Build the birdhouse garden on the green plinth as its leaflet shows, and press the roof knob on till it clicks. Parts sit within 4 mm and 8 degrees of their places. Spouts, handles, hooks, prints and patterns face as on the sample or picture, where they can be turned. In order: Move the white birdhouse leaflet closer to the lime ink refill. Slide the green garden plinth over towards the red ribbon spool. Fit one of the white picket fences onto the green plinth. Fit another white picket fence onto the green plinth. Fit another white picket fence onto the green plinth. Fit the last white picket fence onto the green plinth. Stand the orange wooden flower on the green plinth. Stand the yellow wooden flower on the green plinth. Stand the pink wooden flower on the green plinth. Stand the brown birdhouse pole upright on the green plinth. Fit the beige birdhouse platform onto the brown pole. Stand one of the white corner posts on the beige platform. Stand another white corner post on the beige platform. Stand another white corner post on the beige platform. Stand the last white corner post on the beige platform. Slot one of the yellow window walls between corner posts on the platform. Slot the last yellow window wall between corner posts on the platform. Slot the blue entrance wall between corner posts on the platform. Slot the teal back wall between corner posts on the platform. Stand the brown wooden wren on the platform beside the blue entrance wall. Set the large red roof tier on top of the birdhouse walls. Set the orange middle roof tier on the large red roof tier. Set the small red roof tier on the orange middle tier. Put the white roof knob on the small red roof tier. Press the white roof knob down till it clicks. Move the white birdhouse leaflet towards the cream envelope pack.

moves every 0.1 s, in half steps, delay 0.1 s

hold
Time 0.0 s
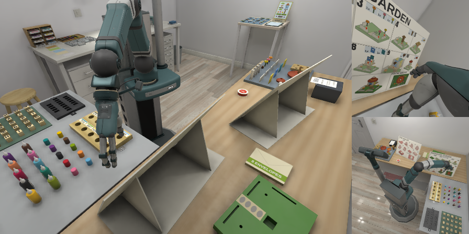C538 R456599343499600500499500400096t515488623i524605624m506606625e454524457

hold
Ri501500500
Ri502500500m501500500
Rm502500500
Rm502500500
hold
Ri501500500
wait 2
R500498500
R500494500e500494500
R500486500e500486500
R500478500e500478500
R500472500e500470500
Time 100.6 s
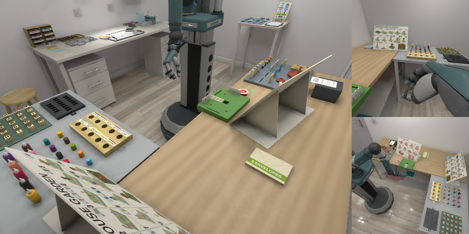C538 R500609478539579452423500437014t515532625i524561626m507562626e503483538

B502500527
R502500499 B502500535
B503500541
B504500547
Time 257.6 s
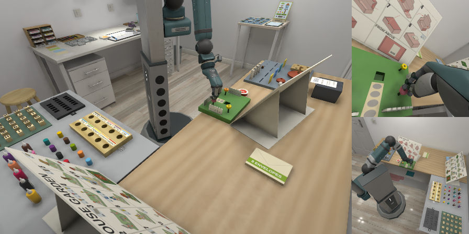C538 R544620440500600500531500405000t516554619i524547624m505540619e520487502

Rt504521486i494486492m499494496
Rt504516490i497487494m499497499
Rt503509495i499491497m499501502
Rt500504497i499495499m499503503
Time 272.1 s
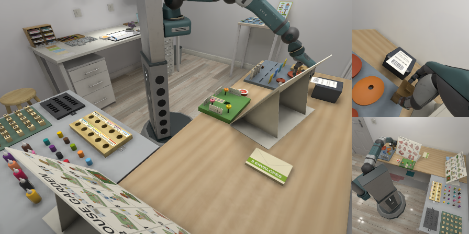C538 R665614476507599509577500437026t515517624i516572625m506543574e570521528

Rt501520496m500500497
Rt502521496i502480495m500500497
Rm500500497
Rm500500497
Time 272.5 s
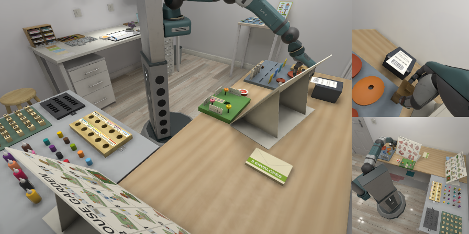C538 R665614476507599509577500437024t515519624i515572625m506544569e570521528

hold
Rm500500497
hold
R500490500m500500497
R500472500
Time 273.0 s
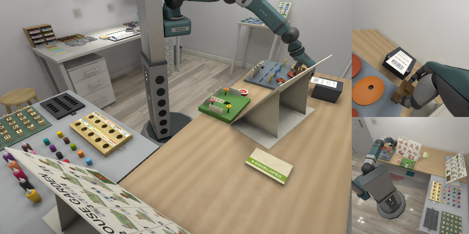C538 R665614476507599509577500437024t515519624i515572625m506544565e570521528

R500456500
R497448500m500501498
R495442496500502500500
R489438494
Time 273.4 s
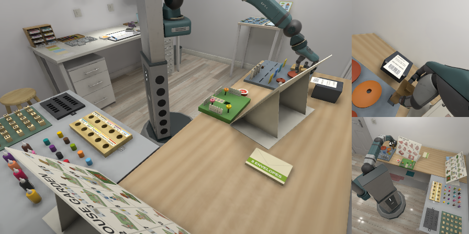C538 R665603476507599508577500436025t515519624i515572625m506544563e568513528

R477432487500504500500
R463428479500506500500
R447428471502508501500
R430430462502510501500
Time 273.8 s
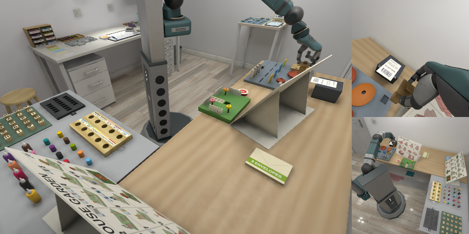C538 R657589472508599508574500433025t515519624i515572625m506545562e563498528

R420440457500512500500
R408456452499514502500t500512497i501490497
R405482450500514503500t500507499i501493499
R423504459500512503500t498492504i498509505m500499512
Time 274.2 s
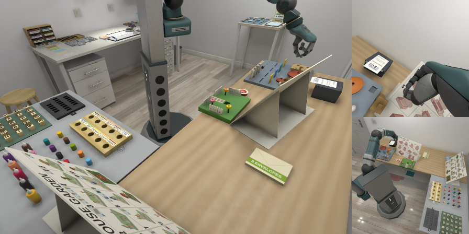C538 R639579462508599507568500426000t517539621i518551621m506545562e553485526

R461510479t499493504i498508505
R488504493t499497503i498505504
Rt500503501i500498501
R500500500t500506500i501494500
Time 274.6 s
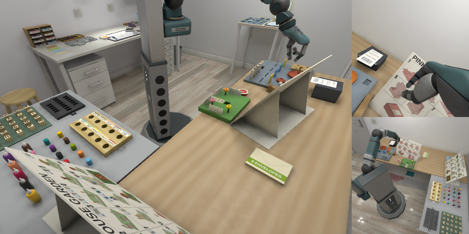C538 R634580460508599507566500425001t516535625i516558626m506543574e551483525

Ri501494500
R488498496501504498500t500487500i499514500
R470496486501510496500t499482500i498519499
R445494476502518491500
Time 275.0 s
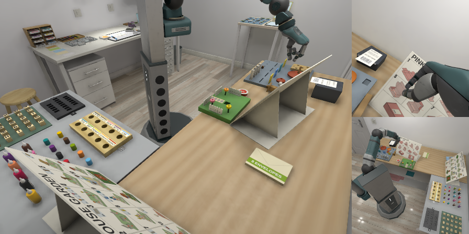C538 R631580459510599507563500422011t515528625i516564626m506544574e549482525

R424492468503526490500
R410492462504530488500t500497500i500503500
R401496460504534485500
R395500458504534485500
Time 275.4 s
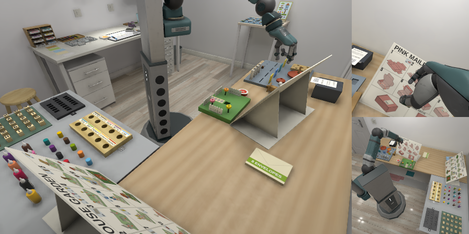C538 R614579451521598507545497411024t515520625i515573625m506544574e540475523

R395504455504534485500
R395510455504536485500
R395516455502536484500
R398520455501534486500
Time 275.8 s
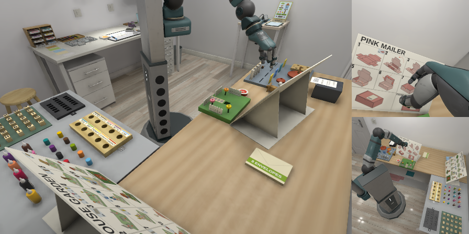C538 R593581442533594502520495402024t515520625i515573625m506544574e531471520

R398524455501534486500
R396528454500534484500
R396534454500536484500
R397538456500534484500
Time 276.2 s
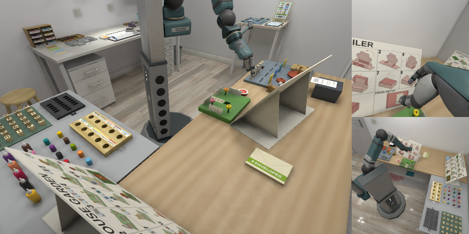C538 R572586432543590493494495400024t515520625i515573625m506544574e524473515

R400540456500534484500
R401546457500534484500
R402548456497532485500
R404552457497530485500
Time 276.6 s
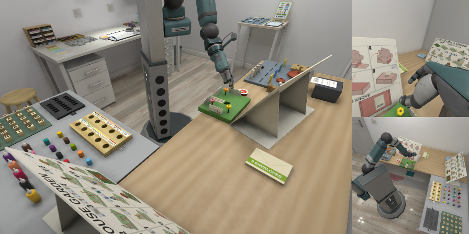C538 R553595423551584481470497405024t515520625i515573625m506544574e517480506

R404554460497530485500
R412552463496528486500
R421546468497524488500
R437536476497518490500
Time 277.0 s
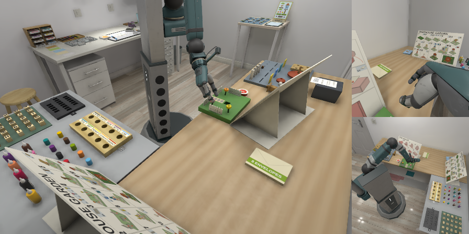C538 R535606415554578469451499413024t515520625i515573625m506544574e511489498

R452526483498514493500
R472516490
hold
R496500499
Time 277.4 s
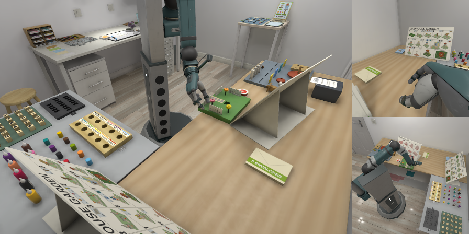C538 R529610412555576465446500416024t515520625i515573625m506544574e508493495

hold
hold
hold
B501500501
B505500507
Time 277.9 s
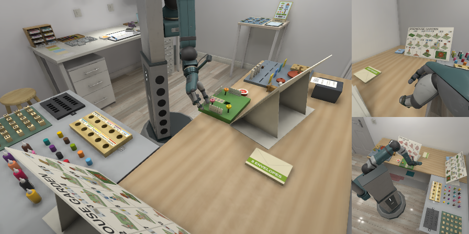C538 R528610412555576465446500416024t515520625i515573625m506544574e508493496

B512500518
B521501531
R504498501 B530501543
R504498501 B538502552
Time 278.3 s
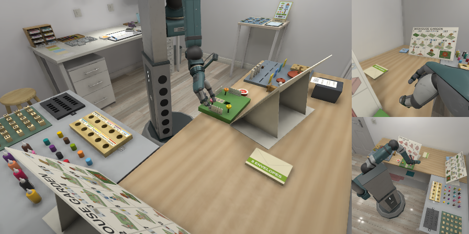C538 R544610418557576469452500413024t515520625i515573625m506544574e521493501

B543502561
R503500503 B548503569
B552504574
B555504578
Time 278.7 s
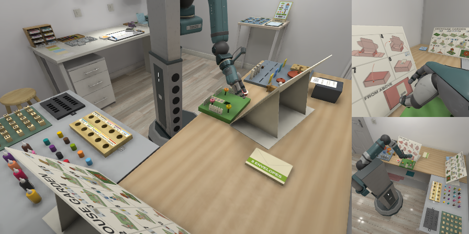C538 R588610440562576480469500405024t515520625i515573625m506544574e551493519

B556504578
B556504578
B554504576
B551504572
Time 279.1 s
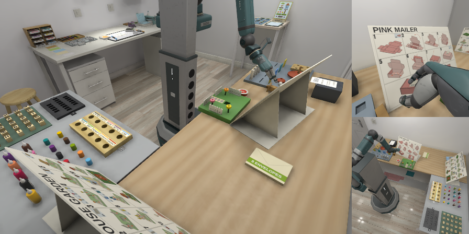C538 R635610479565576495492500400024t515520625i515573625m506544574e581493547

B546503565
B541503556
B534502548
R500500498 B527502537
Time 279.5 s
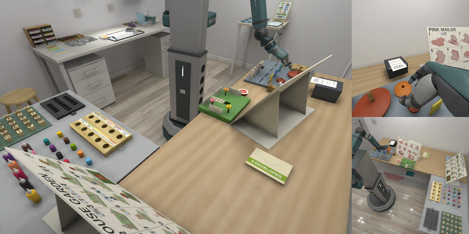C538 R666610518565576507511500401024t515520625i515573625m506544574e599493572

B519501525
R497500496 B510501513
B505501502
B507501491
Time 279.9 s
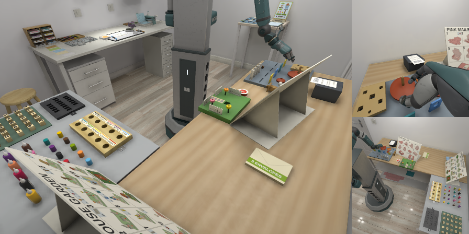C538 R675610532564576511517500401024t515520625i515573625m506544574e603493580

B516500478
R500498502 B525500464
R500498502500502500500 B533499451
R500500500 B540498440
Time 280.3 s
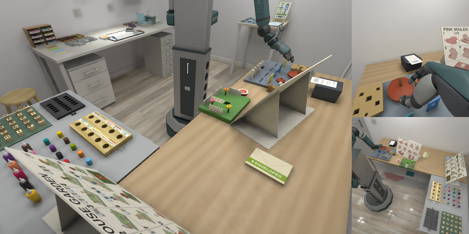C538 R672610530565576506510500400024t515520625i515573625m506544574e604493583

R500500498 B546497430
R500500500 B551497425
B554496420
B556496417
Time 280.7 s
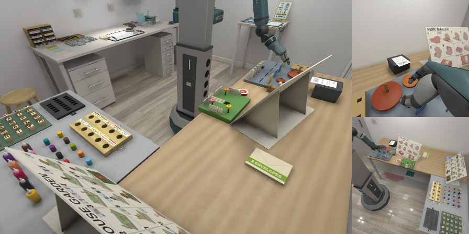C538 R663610522565576494490500401024t515520625i515573625m506544574e607493587

B556495416
B555495419
B553495423
B550496431
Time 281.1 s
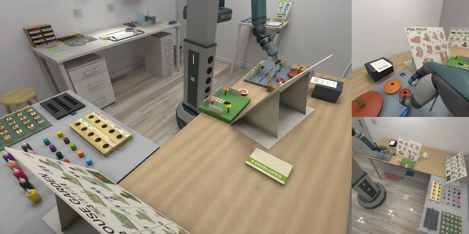C538 R650610514561576478466500406024t515520625i515573625m506544574e611493591

B545497439
B538497448
B530498457
R499500499 B522498470
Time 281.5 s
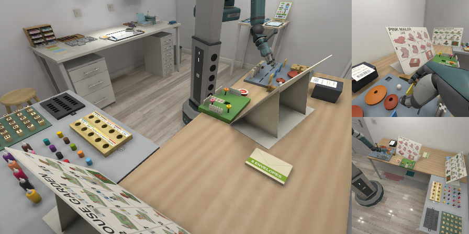C538 R639610511556576468450500413024t515520625i515573625m506544574e614493594

R500500500 B514499483
R502500501
R502500501500500500500
hold
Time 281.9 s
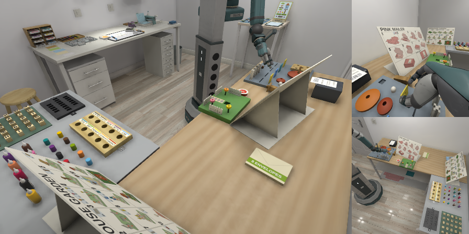C538 R638610511555576465447500415024t515520625i515573625m506544574e616493594

hold
hold
R502504481 B500500500
R503508458
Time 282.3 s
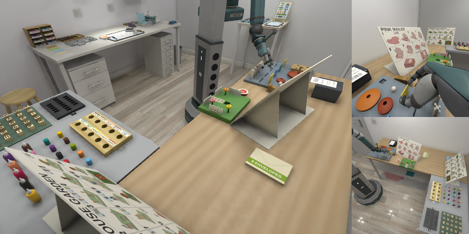C538 R638610511555576465447500415024t515520625i515573625m506544574e616494594

R505516437
R506522423
R507530413498502499500
R506536407
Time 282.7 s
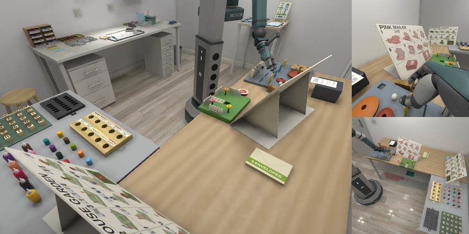C538 R640614497555576465447500415024t515520625i515573625m506544574e616505590

R506540414
R503538430
R500530453498502499500
R499520473
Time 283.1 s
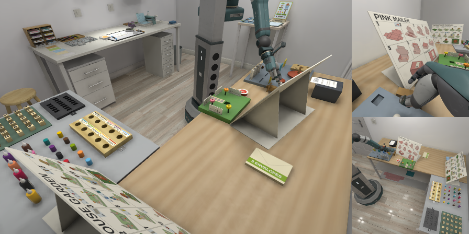C538 R641622480555576465446500416024t515520625i515573625m506544574e616523586

R499512486
R498506493
R497504497
hold
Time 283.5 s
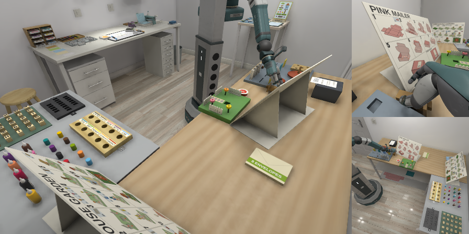C538 R641624478555575464445500416024t515520625i515573625m506544574e616527586

hold
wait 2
R496512507
R493526512
R494534511
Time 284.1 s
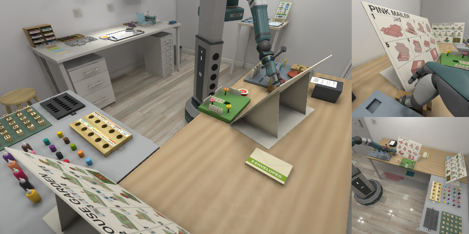C538 R641626479555575464445500416024t515520625i515573625m506544574e616528586

R497530503
R500518500
hold
hold
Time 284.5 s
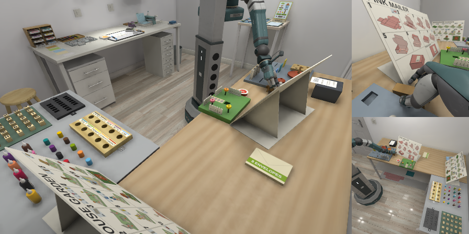C538 R640631479555575464445500416024t515520625i515573625m506544574e616531586

Rt500507500i500495500
hold
Ri500495500
Rt500506500i500495500
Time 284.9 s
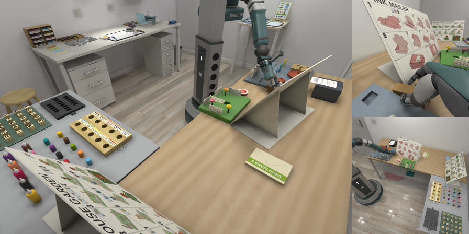C538 R640631479555575464445500416016t515526625i515569626m506544574e616531586

Rt500505500i500495500
Rt500500499i500495500
hold
Rt501510497i501491497m500500499
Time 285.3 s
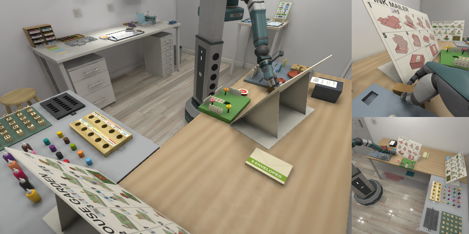C538 R640631479555575464445500416013t515526624i515565626m506544574e616531586

Rt501520495i502484495m500500497
Rt502527492i503479492
Rm500500497
R500500500i504478492m500500497
Rm500500497
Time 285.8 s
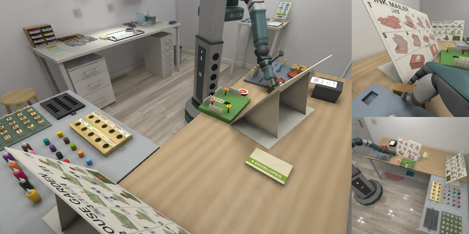C538 R640631479555575464445500416010t515529624i515564625m506544571e616531586

Rm500500497
hold
Rt503524492m500500497
hold
hold
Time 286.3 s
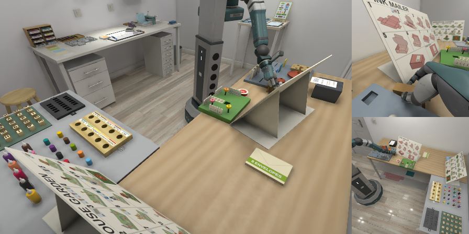C538 R640631479555575464445500416010t515529624i516564625m506544567e616531586

R500494500m500500497
R500486500
R500478500
R499476502m500501499
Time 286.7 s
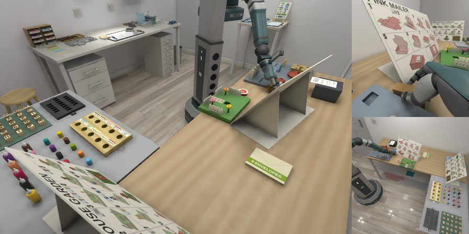C538 R640629479555575464445500416010t515529624i516564625m506544564e616529586

R499474502
R500478500
R500484500
R500492500
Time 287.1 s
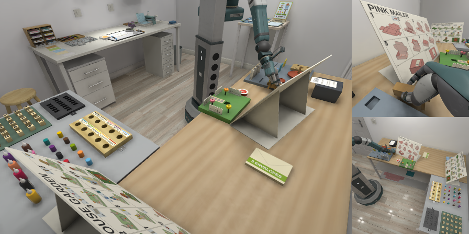C538 R640624479555575464445500416010t515529624i516564625m506545563e616525586

R500496500
hold
hold
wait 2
R500480500
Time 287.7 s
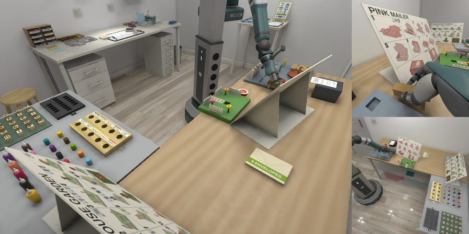C538 R640623479555575464445500416010t515529624i516564625m506545563e616524586

R500462500
R500450500
R499452502500498503500
R500456500498492512500
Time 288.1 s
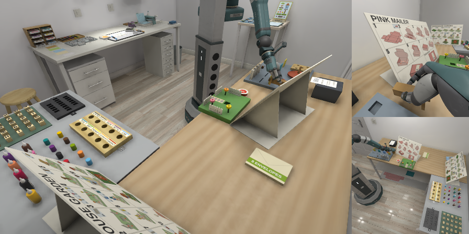C538 R640616479555575464445500416010t515529624i516564625m506545563e616516587

R500466500496486520500
R500476500497480526500
R498486499496478527500
R500492497494478529500
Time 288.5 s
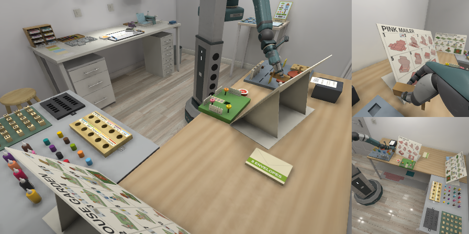C538 R639609479547582468456490411010t515529624i516564625m506545563e616512588

R497494497496476530500
R497494497495476532500
R496496499494478529500
R496496499494478529500
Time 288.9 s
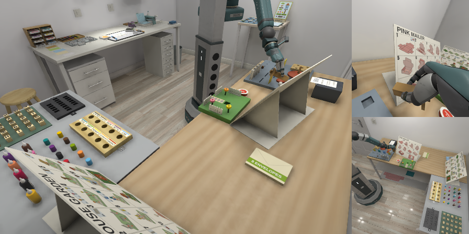C538 R638609479533590471475479405010t515529624i516564625m506545563e616511588

R496496499496478530500
R494494498495478532500
R493494499493478531500
R493496499493478531500
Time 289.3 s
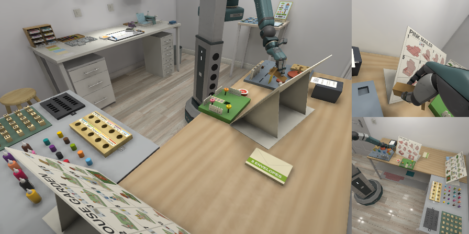C538 R636608479517595472496472404010t515529624i516564625m506545563e616510588

R493498499496478530500
R493498499496478530500
R493496499495478532500
R492498501495478532500
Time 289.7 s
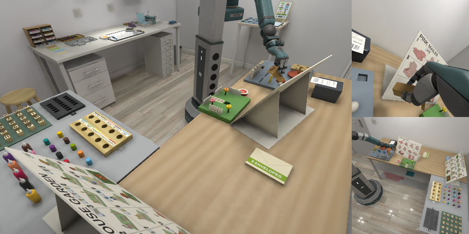C538 R634608478500595470519470406010t515529624i516564625m506545563e616510588

R492498501495478532500
R492500501494478529500
R491500498494478529500
R490500500495478532500
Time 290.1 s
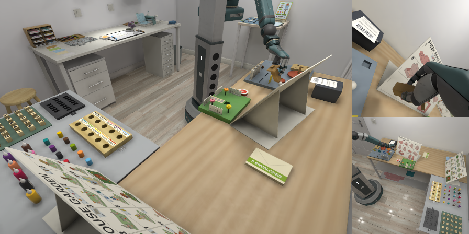C538 R632607478484592464540473412010t515529624i516564625m506545563e616510588

R490500500495478532500
R490500500496478530500
R492502501496478530500
R490502502493478531500
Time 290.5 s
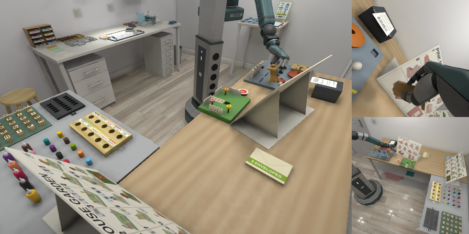C538 R629607478470585457559482421010t515529624i516564625m506545563e616510588

R490502502494480529500
R490500500496482527500
R493500499497484523500
R494502501497488516500
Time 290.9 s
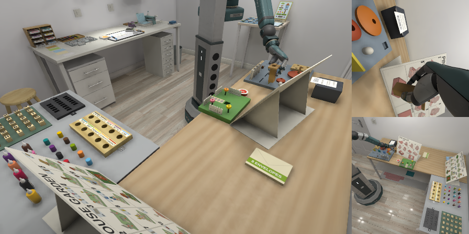C538 R627607477460576449573493432010t515529624i516564625m506545563e616510588

R496502502498492512500
hold
R500498500500498503500
R500498500
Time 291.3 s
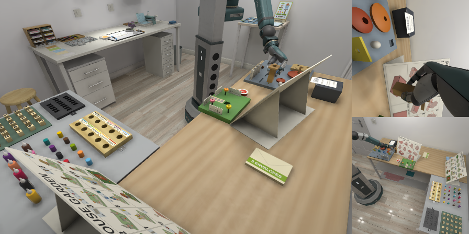C538 R626608477457572446576497435010t515529624i516564625m506545563e616510588

hold
hold
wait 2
B496500503
B485500511
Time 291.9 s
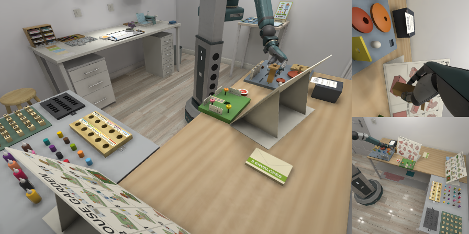C538 R626607477457572446577498436010t515529624i516564625m506545563e615510588

B469499523
R497500497 B455499532
R498500499t504523492 B446498537
B445498538
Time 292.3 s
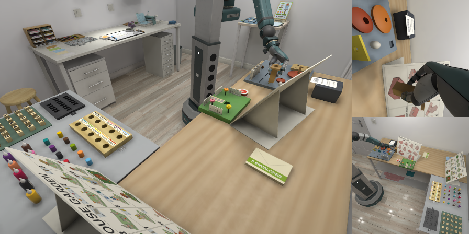C538 R626607474461572443581498441010t515529624i516564625m506545563e606510584

B450498536
R500500500 B461499527
B476500516
R501500501 B489500504
